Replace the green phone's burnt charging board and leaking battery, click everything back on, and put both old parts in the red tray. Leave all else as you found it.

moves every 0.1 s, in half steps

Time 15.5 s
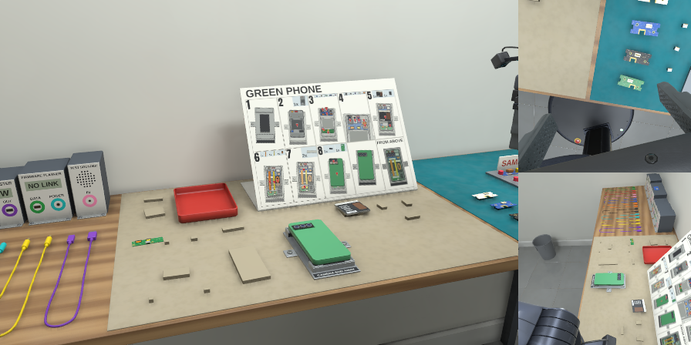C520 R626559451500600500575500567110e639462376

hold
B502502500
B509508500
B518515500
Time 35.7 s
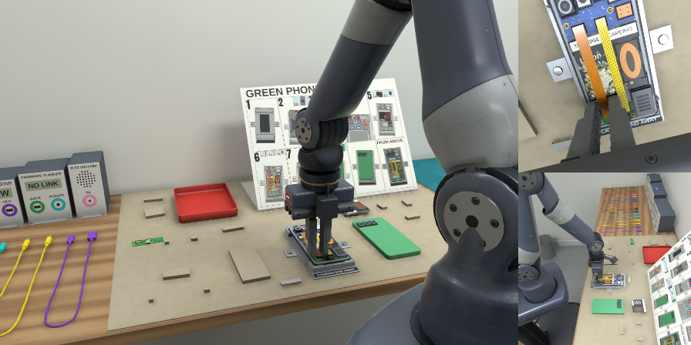C520 R523601422500600500597500525012e545466390

hold
hold
hold
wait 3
R502486500
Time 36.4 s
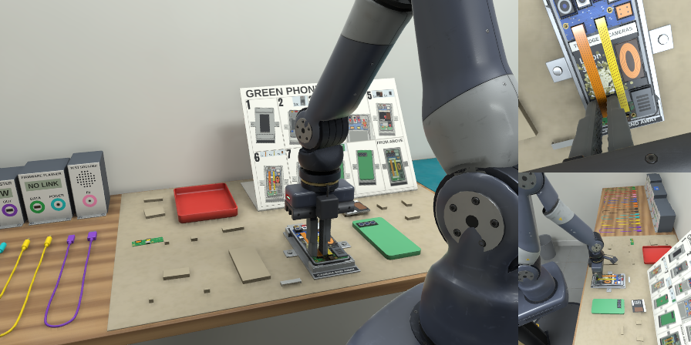C520 R523601422500600500597500525009e545466390

R498472496
R477472486
R456486474
R445508466
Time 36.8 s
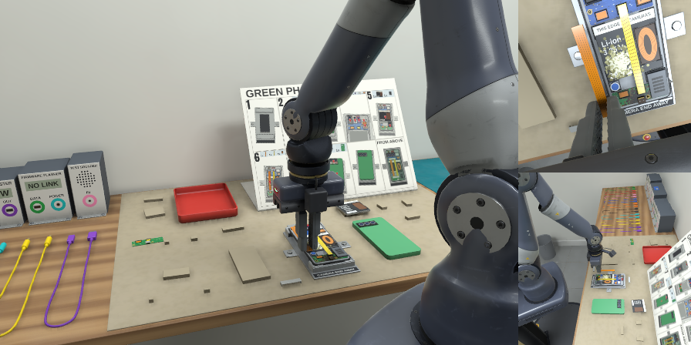C520 R516596418500600500597500525009e545464385

R445526466
R464536479
R483536491
R496528498
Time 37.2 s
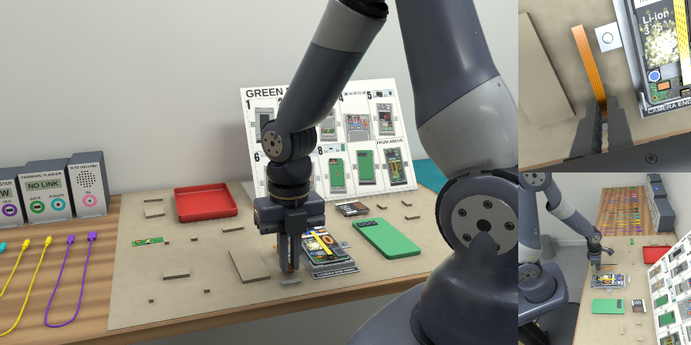C520 R509604414500600500597500525009e536468388

R500518500
hold
R502502500
hold
hold
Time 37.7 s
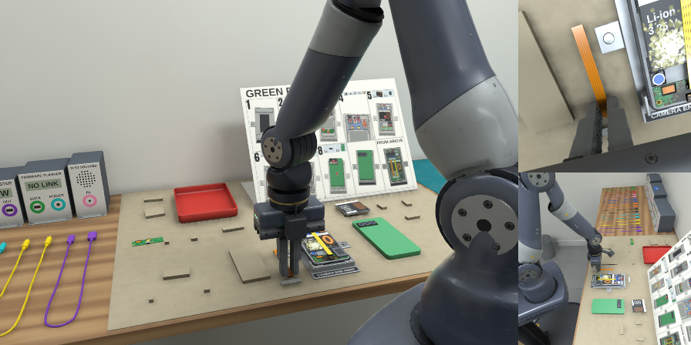C520 R509605414500600500597500525009e534469389

R502500500500500500510
R502500500500500500506
hold
hold
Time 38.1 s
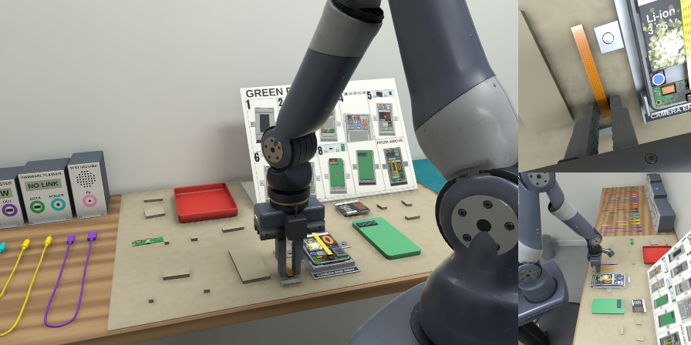C520 R509606414500600500597500525015e534469389

R502492500
R502478502498500500500
R507464513496500498500
R519454533492500497500
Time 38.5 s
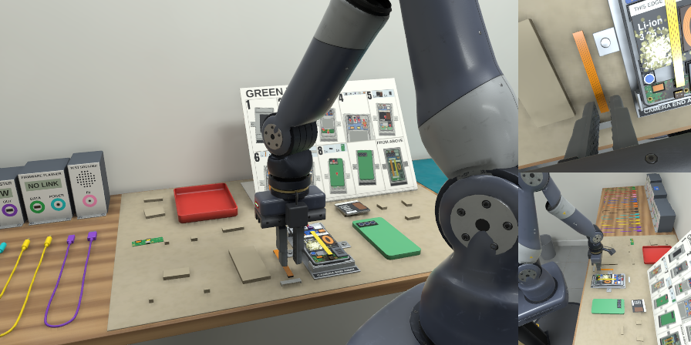C520 R510600416501600498597500525015e538467387

R530460554490500497497
R538480571488500497500
R541496579488500497500
R543502581490500497500
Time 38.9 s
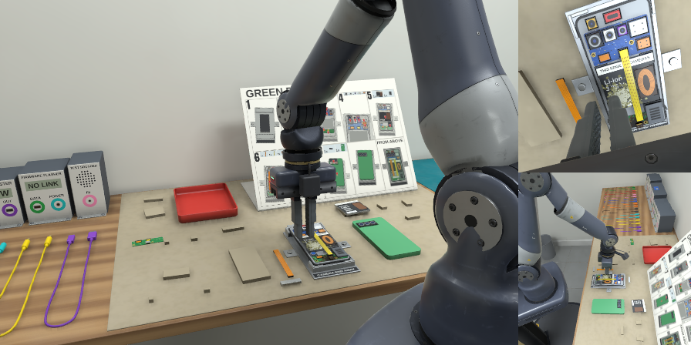C520 R517596430502599490597500525012e543468394

R538506567492500497500
R524514542494500498500
R512514521498500498500
hold
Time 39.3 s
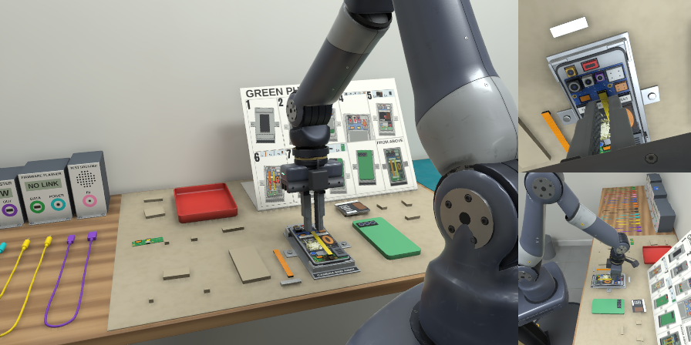C520 R523598441504599484597500525012e544472403

hold
hold
hold
R502506500
R502512500
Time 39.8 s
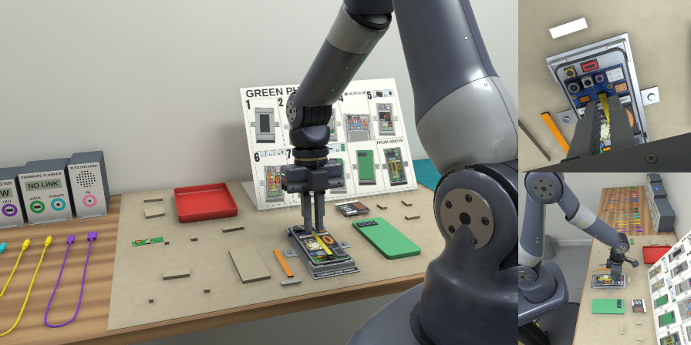C520 R523599440504599485597500525012e543473403

R502510500
R500506500
hold
hold
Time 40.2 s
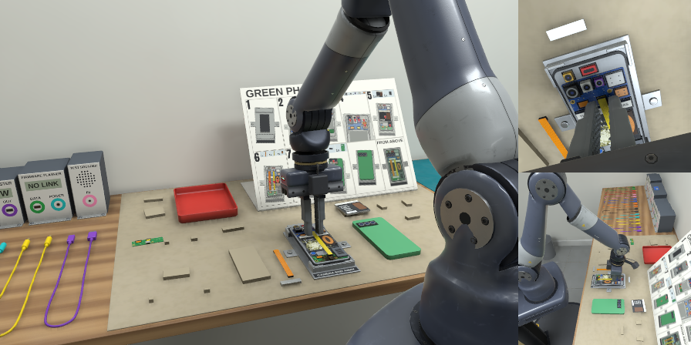C520 R523601441504599485597500525012e543473404

R502500500500500500488
hold
hold
hold
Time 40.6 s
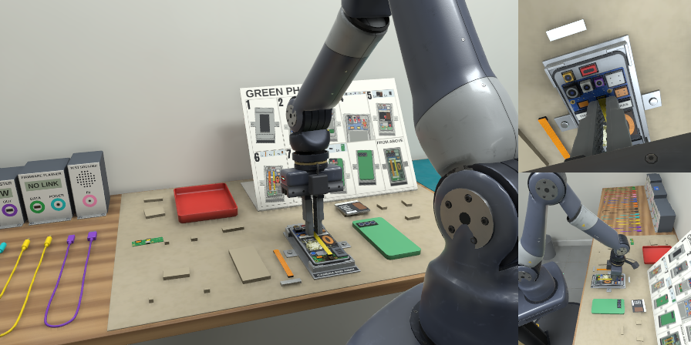C520 R523601441504599485597500525007e543474405

hold
hold
R500486500
R506474500
R529474508
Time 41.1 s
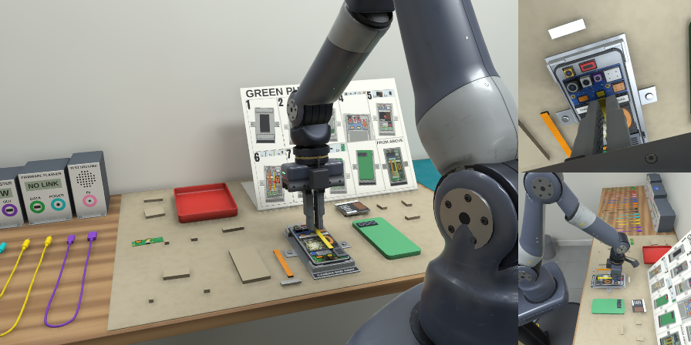C520 R524598441504599485597500525007e544472403

R556486520
R574502526
R576518526
R554532518
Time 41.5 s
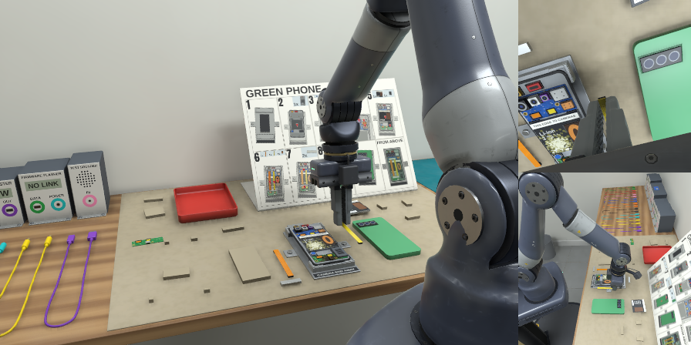C520 R538598446504599484597500525007e551472405

R527540508
R508534503
R502520502
R500508500
